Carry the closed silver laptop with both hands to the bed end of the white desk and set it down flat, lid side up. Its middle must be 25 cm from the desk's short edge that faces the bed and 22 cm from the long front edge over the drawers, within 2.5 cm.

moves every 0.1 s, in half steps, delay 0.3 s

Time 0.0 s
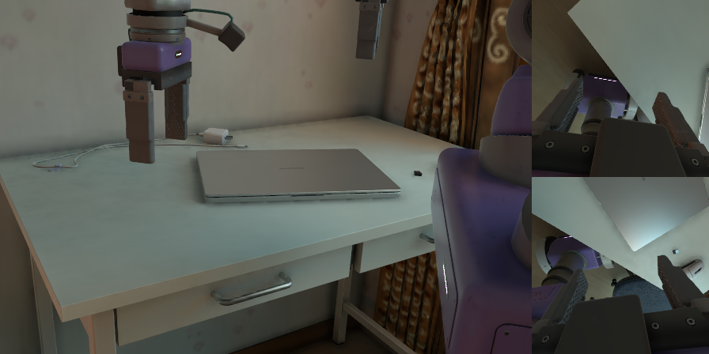C520 R543529483500600500525500597094e595434443 L468553416500600500525500597094e514459369

hold
R500506500 L500506500
R500520500e500518500 L500518500e500518500
R500536500e500536500 L500536500e500536500
R500548500e499544501 L500548500e499546501
R500548500e497542503 L500548500e499544501
R500544500e499540501 L500544500e500542500
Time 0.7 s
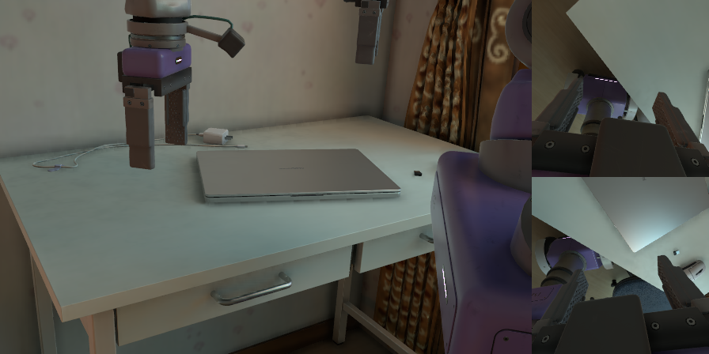C520 R543534483500600500525500597094e594438443 L468557416500600500525500597094e514463369

R500538500e500540500 L500540500e500540500
R500530500e503540497 L500532500e501536499
R500516500e505528494 L500516500e503524497
hold
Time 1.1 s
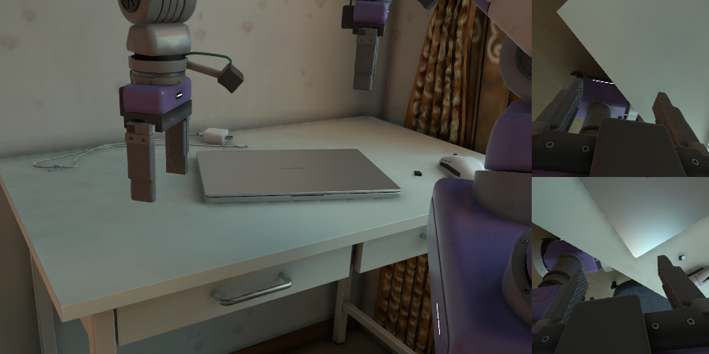C520 R543544483500600500525500597094e594447443 L468567416500600500525500597094e514473369

hold
R500500500
hold
R499502501500502500494 L500502500500500500486
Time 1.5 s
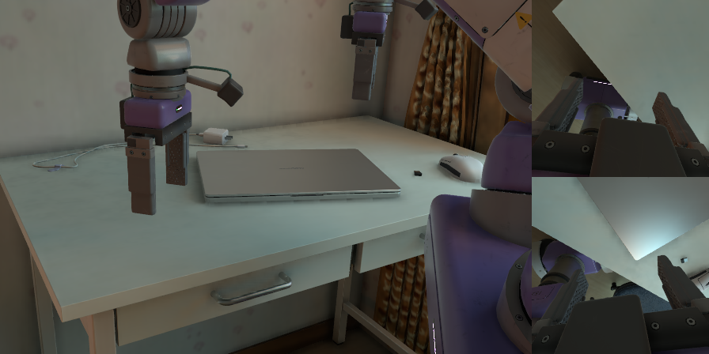C520 R543545483500600500525500597094e595451443 L468569416500600500525500597094e514476368

R500508511500508500500 L502502510501508501500
R502514527500518500500 L506504522501518501500
R504522539500528500500 L510506534503526503500
R503526549500534500500 L511508541506532503500
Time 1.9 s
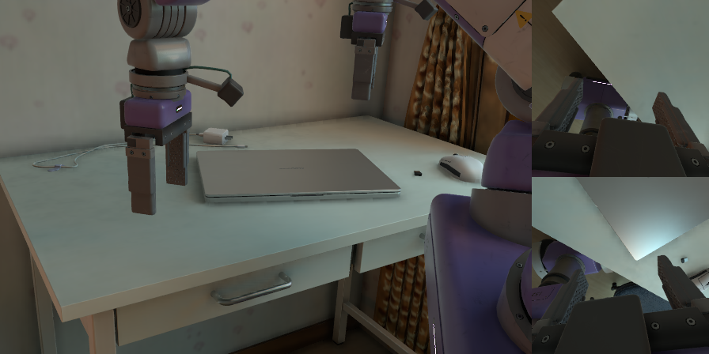C520 R543546484500600500527500596094e594451443 L468569417500600501527500596094e514476369

R503528552500536500500 L513508545506536503500
R504528554500536500500 L511508546504536504500
R504528554500536500500 L511510546504536504500
R504528554501538501500 L511508546506536503500
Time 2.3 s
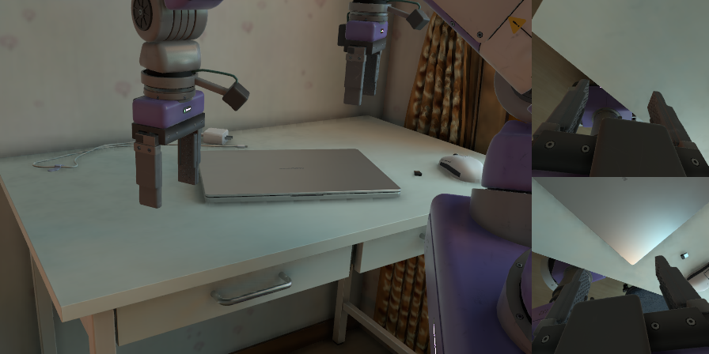C520 R543551494500600500549500587088e588453449 L470570425498600504548497588080e514478371

R503528552501538501500 L511508544504534501500
R503528552501536499500 L511508544506534503500
R504528554501536499500 L513510545506536503500
R504528554500536500500 L513510545504536504500
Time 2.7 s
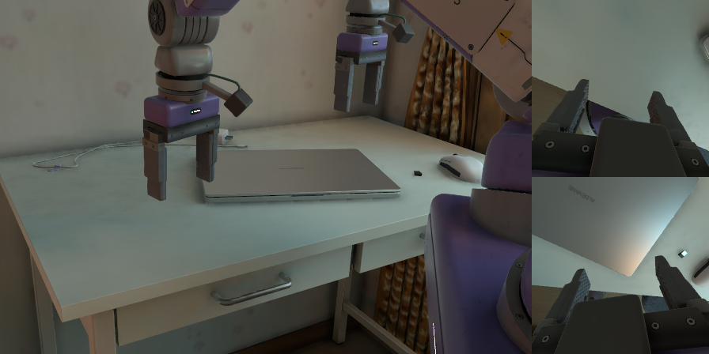C520 R544557505500600500571500570088e582457456 L473572435498600508570496572080e513482375

R504530554500536500500 L513510545504534504500
R503530552500538500500 L514508546506534503500
R503528552501538501500 L513510545506536503500
R504528554501536501500 L511510544506536503500
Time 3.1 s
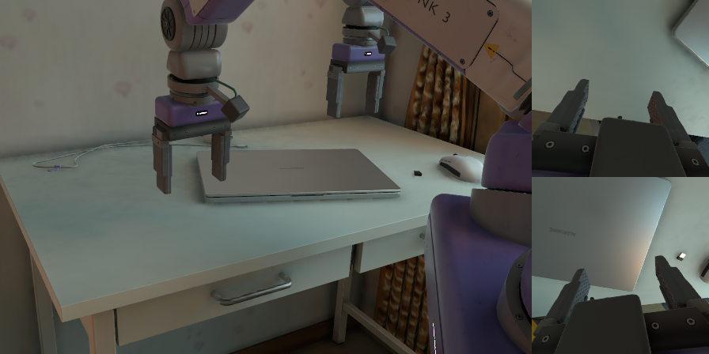C520 R545564517500600500588500548088e576462464 L475574445498599512586496550080e513487379

R504530554500536500500 L513510545506534503500
R503532552500536500500 L513510545504534504500
R503532552500536500500 L513512545504536504500
R504532554501538499500 L513514545506536503500
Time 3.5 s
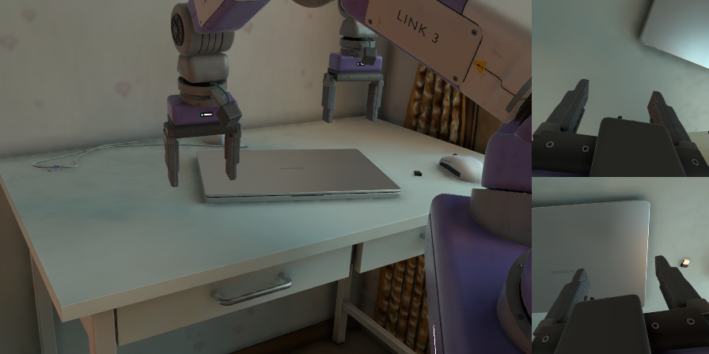C520 R546570528500600499598500522088e571470472 L478576455500599516597496525080e512493383

R503536552503538500500 L514518543506534503500
R504542551501536501500 L514520543504534504500
R504546542500528500500 L511528535503528503500
R501548528500518500500 L506538525501518501500
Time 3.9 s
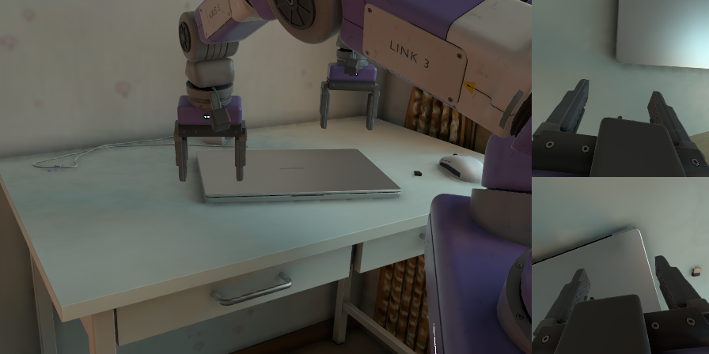C520 R546577540500600500600500493088e566480479 L481579464502598520600498499080e513502388

R499532513 L503528511503510500500
R500510503501502501500 L502510504
hold
hold
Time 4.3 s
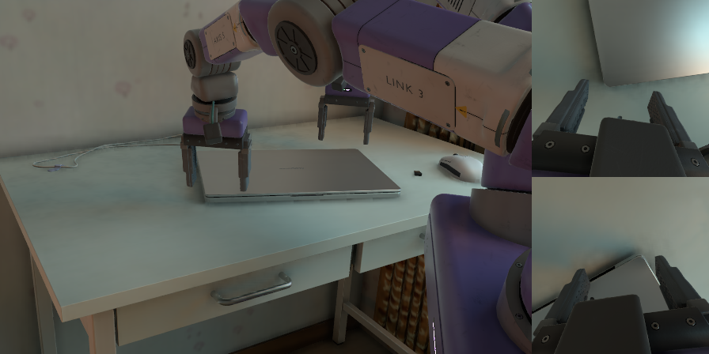C520 R547586546500600499598500478088e564490484 L483586470504598521599500483080e514512393

R500510500 L506510500497500500500
R503518500 L508518500496500502500
R504526498 L508526500
R504528498 L503530500
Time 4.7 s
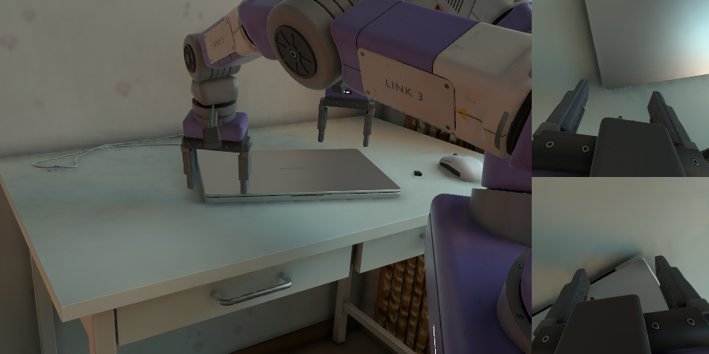C520 R547587546500600500598500478088e564490484 L483586470504598521599500483080e514512393

R503526497 L500528500
R501520496 L499520501
R495512490 L506510508
R488504483 L513504515
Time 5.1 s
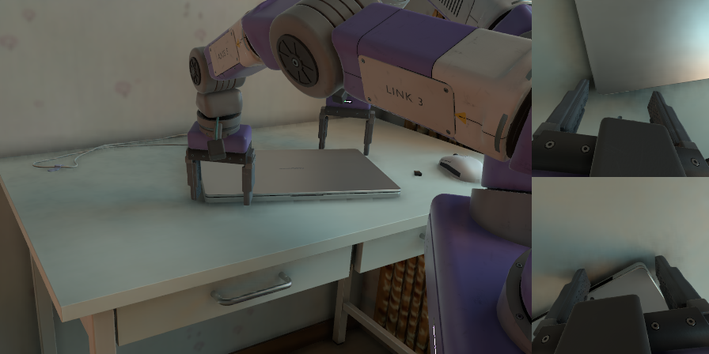C520 R548593546500600500598500478088e564492486 L484592470503598520599500483080e515515394

R484504479 L516504521
R484504482 L515504519
R487504482497500500500
L513504518
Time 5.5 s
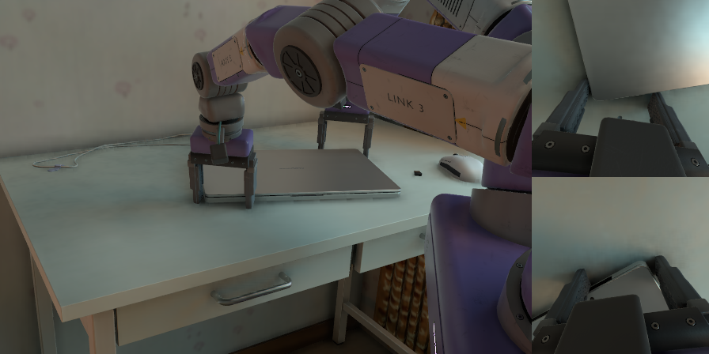C520 R547593544500600501598500478088e563491485 L485593471503598518599500483081e517518396

hold
hold
R485498483 L513492518
R485488483 L513480518
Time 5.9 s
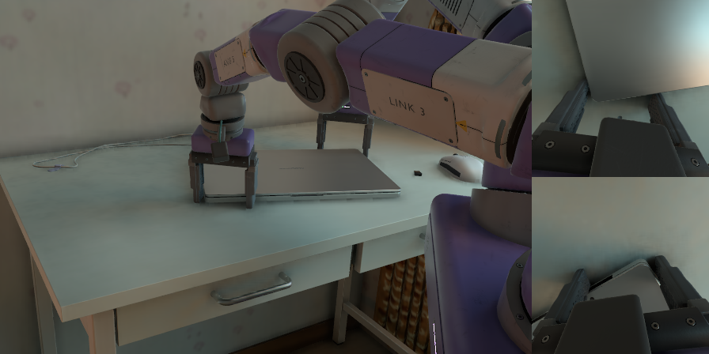C520 R547593544501600502597500476089e563491484 L485593471503598517598500483081e517519396

R481470482 L512458514
R475452480496494502500 L506438508507496498500
R460444473497492503500 L498430496508494497500
R445448468496490504500 L490438485507492496500
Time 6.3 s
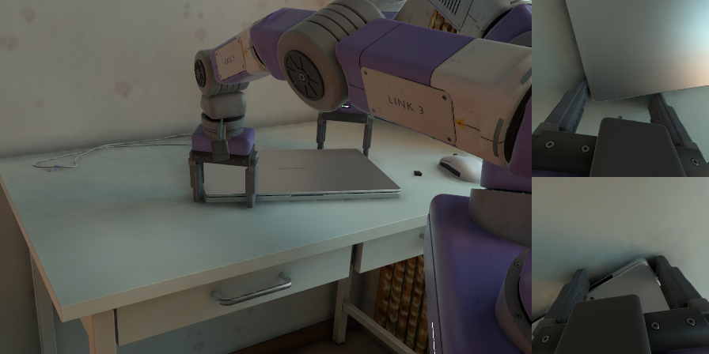C520 R547592544501600501597499476090e563489484 L485591471502599516598501483082e517517396

R432458464497486503500 L471454461504488498500
R431472465499486499500 L460474443501486499500
R420484460499486499500 L454484435501486499500
R414492457499484501500 L451492432500486500500
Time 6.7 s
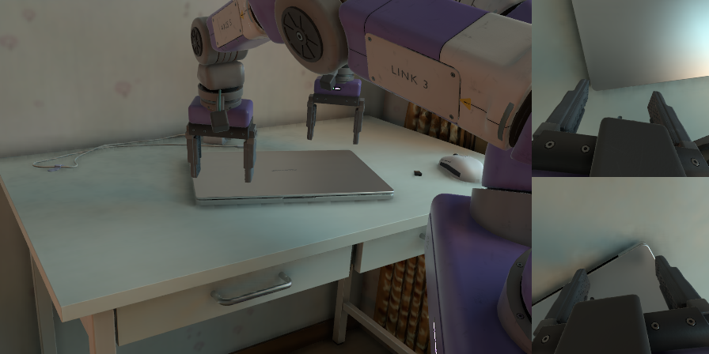C520 R537581538500600500598500483088e560483479 L482579467502598519599500488080e514505390

R410498456500484500500 L451496432500484500500
R410500456500484500500 L454498432500484500500
R409500453500484500500 L453500431500484500500
R411502452500486500500 L453502434500486500500
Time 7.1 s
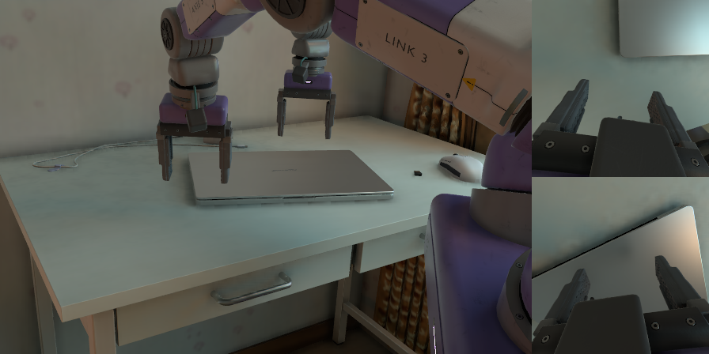C520 R518579529500600500600500494088e553482475 L472576453500598520600500499080e508495379

R409504453500486500500 L454506435499486499500
R411512455500486500500 L453512436499484499500
R419520457499486501500 L457520443500486500500
R432528464499488501500 L465526450500490500500
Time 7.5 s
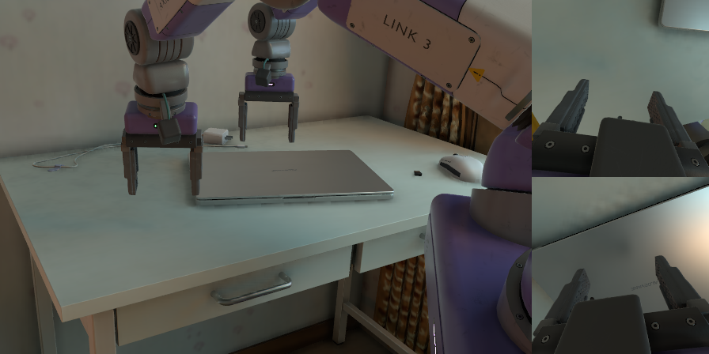C520 R499579519501600500600499505088e543485470 L462577438498598520599500511080e504491370

R451534476501492501500 L476532464500492500500
R468534484501494501500 L485534478500494500500
R486520492 L493522490
hold
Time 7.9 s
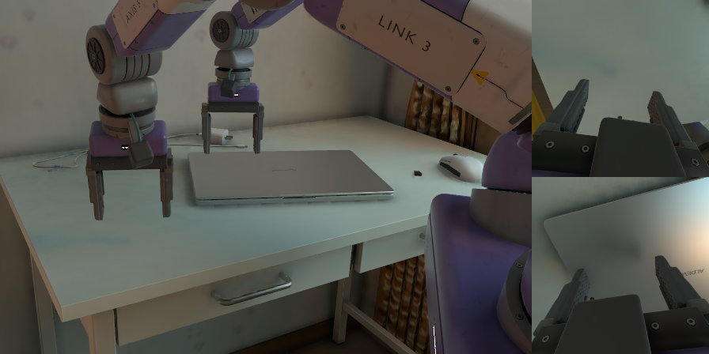C520 R484585511500600500599500514088e534493467 L454582427497598520598500519080e500492364

R501500501 L500500500
hold
L500500500
hold
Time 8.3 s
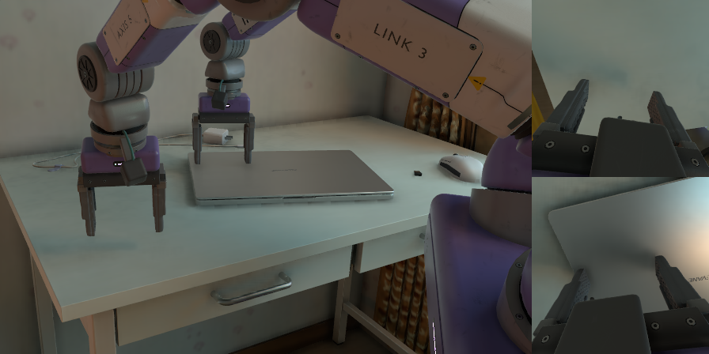C520 R482588510500600500599500515088e533494467 L453585426496598520598500520080e499493364

R502486504500500500506 L507496504500502500500
R503464511 L517490511499504501500
R521450525500504500500 L528484520499506501500
R549454538500510500500 L538480527497508500500
R575468546500514500500 L546480530497510500500
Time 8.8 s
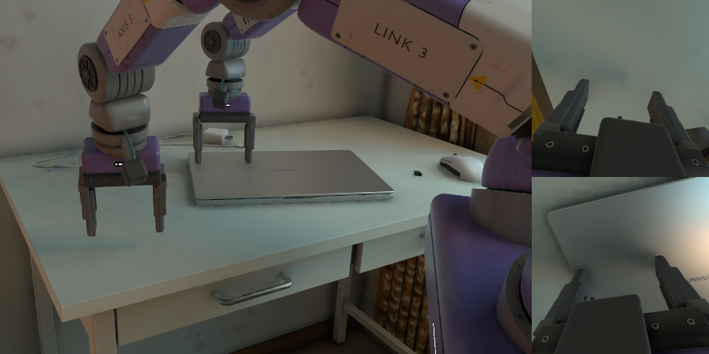C520 R482586511500600500599500515088e534493467 L454585426497598519598500519080e500492364

R586482548499514499500 L546478533499512499500
R591494547499514499500 L543478530499512499500
R589500545500516500500 L543480530497510500500
R592504545500516500500 L546480530497510500500
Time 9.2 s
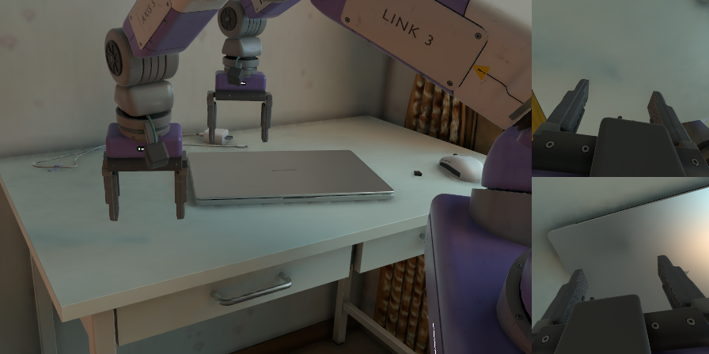C520 R494577519500600500600500508094e542486470 L463581432497598518599501513080e504489368

R593506547500516500500 L545480531497510500500
R590508544500516500500 L545480531497512500500
R590508544500516500500 L545482531497512500500
R590512544501516499500 L546486530499512499500
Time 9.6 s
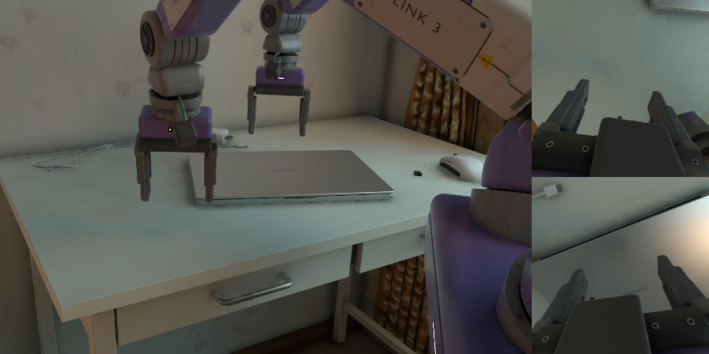C520 R514577529500600500600500496094e552483475 L473576439499599516600500505080e508486371

R589518543500516500500 L546492530499510499500
R573526536500512500500 L536506526497508500500
R550538525500508500500 L520522516
R526534513 L509524505500502500500
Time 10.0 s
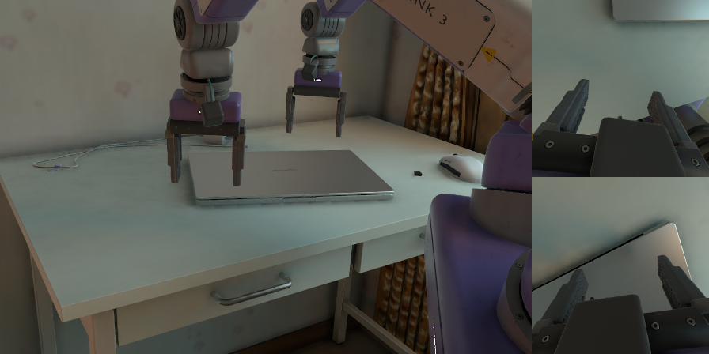C520 R534580539500600500599500484094e560484479 L482572446501599515600500496080e512484376

R510518504
hold
L500500500
hold
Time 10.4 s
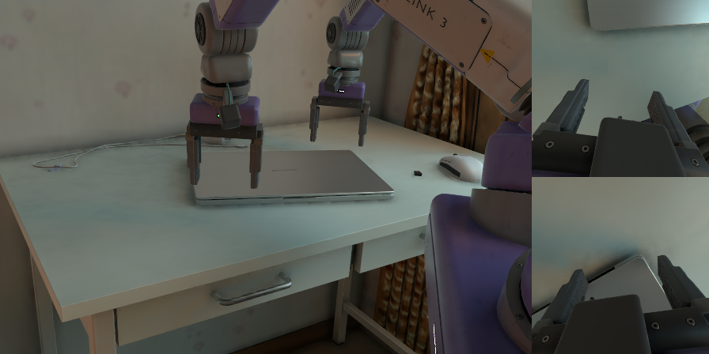C520 R543586544500600500598500479094e562488483 L487576448501599514600500493080e513486378

hold
R499508499 L496502507
R499518499 L490506513
R499528499 L486510520499500499500
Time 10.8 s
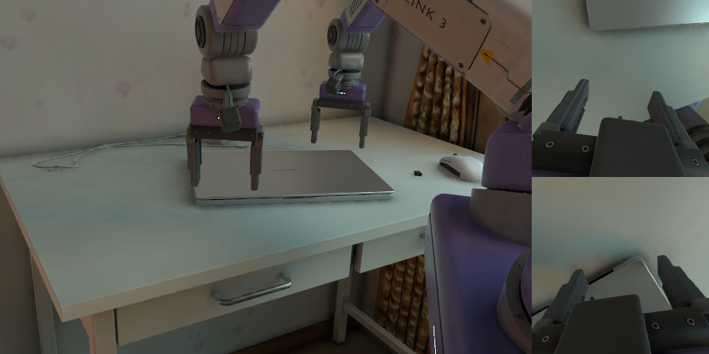C520 R543586543500600500598500479094e562488483 L487576448501599514600500493080e513486378

R499532499 L482510525
R496526493 L484512526
R491516492 L484512526499500501500
R477508492500496500500 L482514525
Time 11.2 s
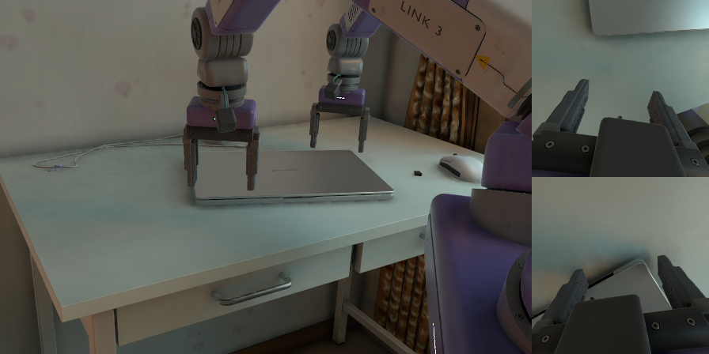C520 R543591543500600500598500479094e561491484 L484577452501599513600500493080e512491382

R462504497500490500500 L482516525
R441502499500486500500 L485520522
R424504499499484501500 L486524517
R435504496499486501500 L489526509499500499500
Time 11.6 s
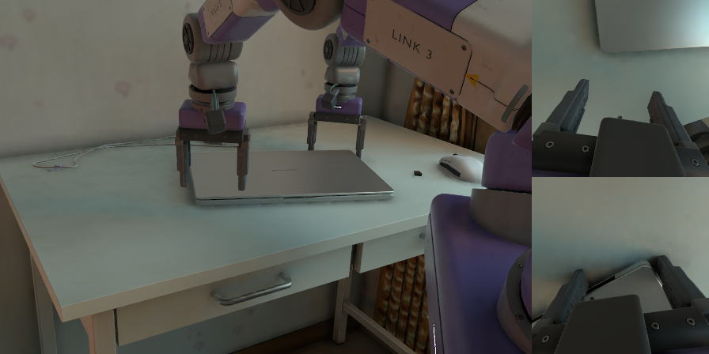C520 R541593542501600500598500481094e559492484 L481580457501599512600500493080e512500387

R458504498499490501500 L496520504
R463504495 L500512503
R473504494500500503500
R479504494
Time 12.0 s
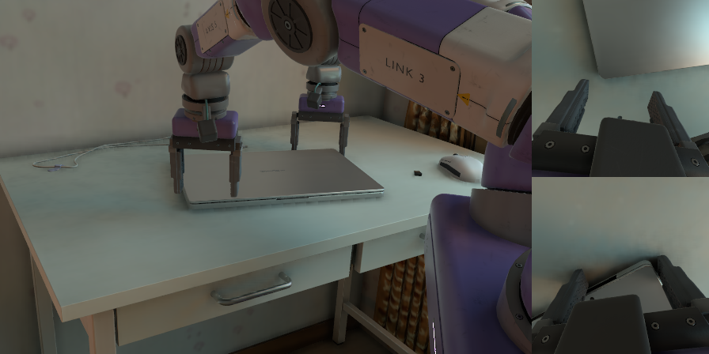C520 R532593543501600500600499492094e555496484 L479585460501599512600500493080e513507390

hold
R484504493499502501494
L494506503501502501500
R487504493 L490514507503506500500
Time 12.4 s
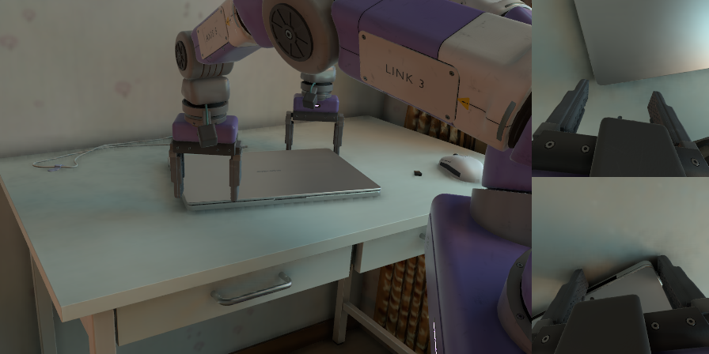C520 R530593543501600500600499494094e555496484 L479586460501599512600500493080e513508390

R490504493499504501500 L490524507
R494504492 L496530504503502500500
R497504492 L499528501
R500504492499504501500 L500522500500500500500
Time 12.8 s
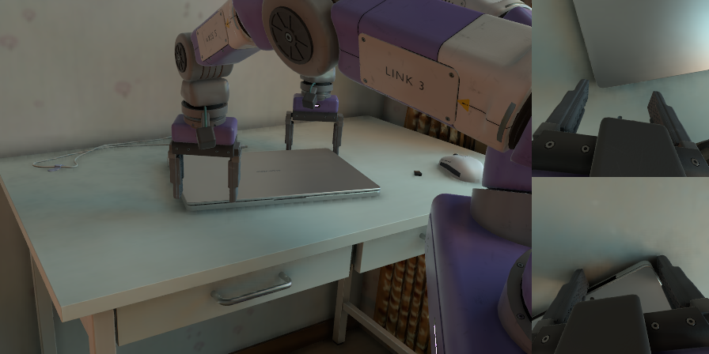C520 R530593543501600500600500494089e555496484 L478588461501599513600500491080e512511391

R501504493499506501500 L503514506
R501504493 L509506517
R500504489 L515504522
R495504482 L515504522
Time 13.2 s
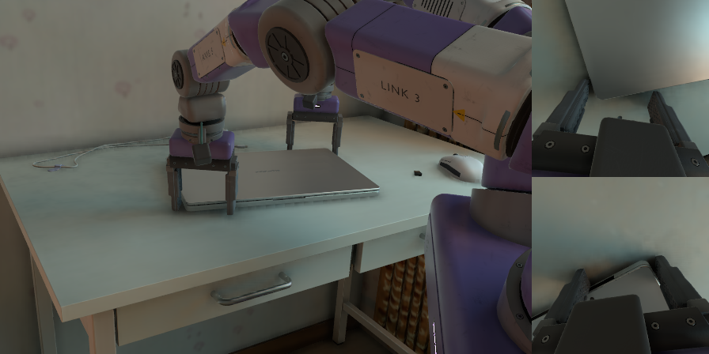C520 R530593543500600501600500492088e555495484 L477593462501599514600500490080e512514391

R492504479 L516504524
hold
hold
R490496482 L518492525
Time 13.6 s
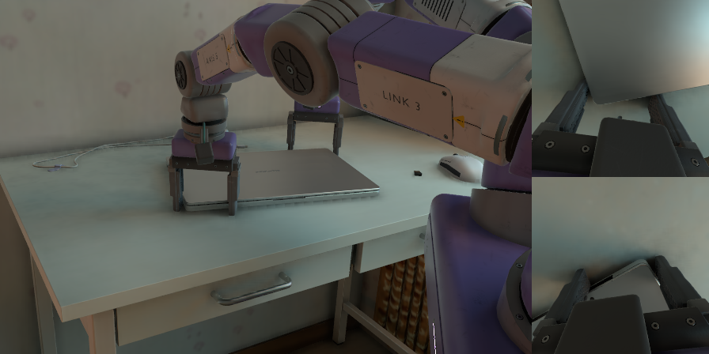C520 R530593542500600502599500489089e555494483 L478593463501599511600500490082e514517394

R488488481494496500500 L516478524
R484470479 L513458521
R475452474 L509436514
R462444467494492503500 L501430501510496498500
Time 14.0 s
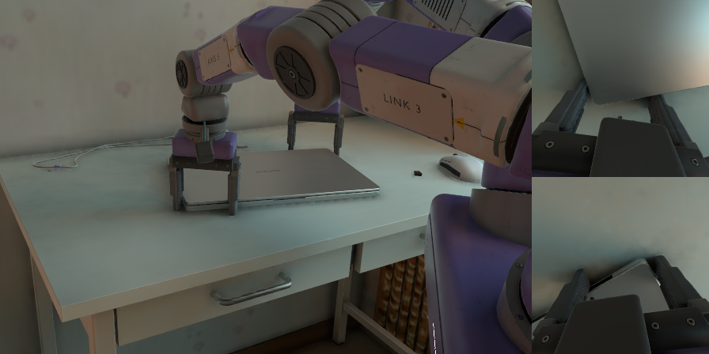C520 R531593542501600502599500488089e555494483 L478593463501600510599500490082e515517394

R448448459494490503500 L493438490510492498500
R433458448494488503500 L482448478510490495500
R422468440496486502500 L476456467510490495500
R410476435494484503500 L470468458510488495500
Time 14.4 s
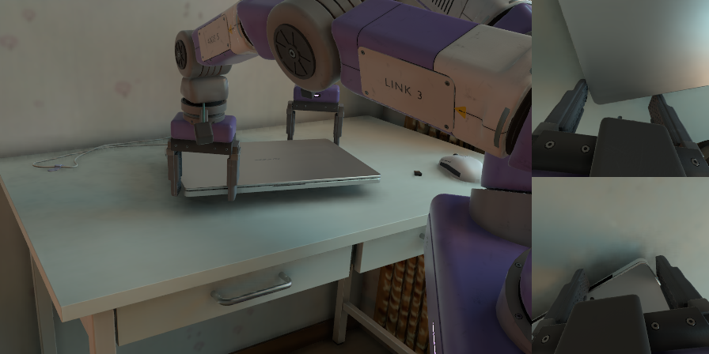C520 R528585540501600502599499490089e554488479 L476584460499600510600501491082e513508390

R406484431494484503500 L466478454510486498500
R403492428494482503500 L465484453510486498500
R403494428494482503500 L466484452508486497500
R404498427494482503500 L466490454508486497500
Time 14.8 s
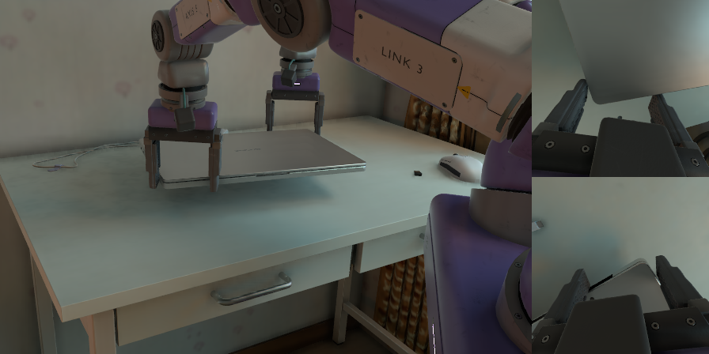C520 R514580532502600502600499497090e548486474 L468579449499600510600501498083e507499381

R407504426494484503500 L466496457510486498500
R414512430494484503500 L469506463510488498500
R425520437494486503500 L475512471510490498500
R443526449493488504500 L485518486510492498500
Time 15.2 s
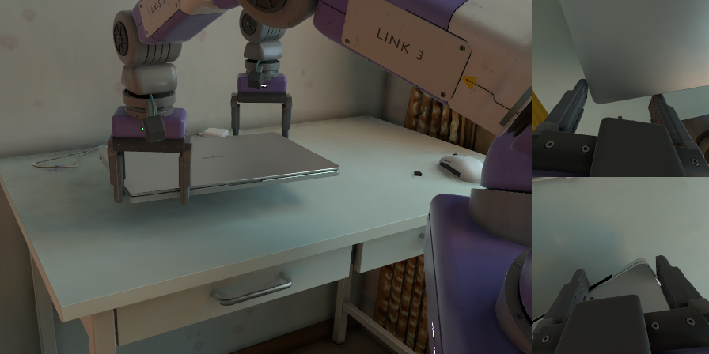C520 R496581521502600503600498506090e539489469 L458579434498600509600501508083e503495372

R461526460 L494518500510494498500
R475514471494492503500 L502508513
hold
R488492478
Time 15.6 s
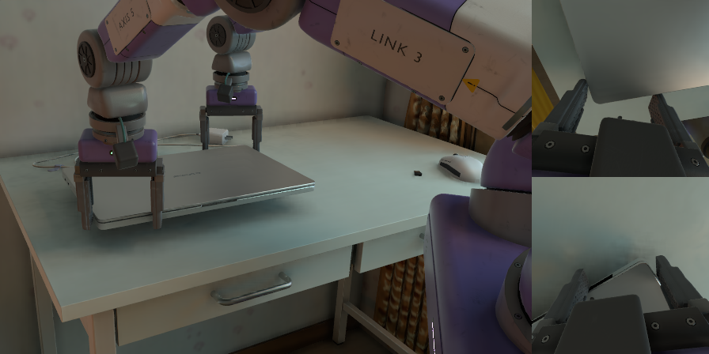C520 R484587513502600502599498512090e533494467 L452585424498600510599501514083e499497367

hold
hold
R489502479 L508494524
R491510478 L508504524
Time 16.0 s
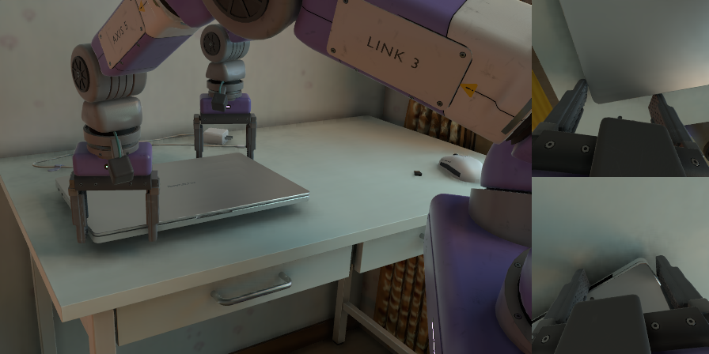C520 R483589513501600502599498513090e532495467 L451587423498600510599501515083e499497367

R491516478494496503500 L508514524
R489516479 L508516524
R489512479 L509514522
R489506479 L509508522
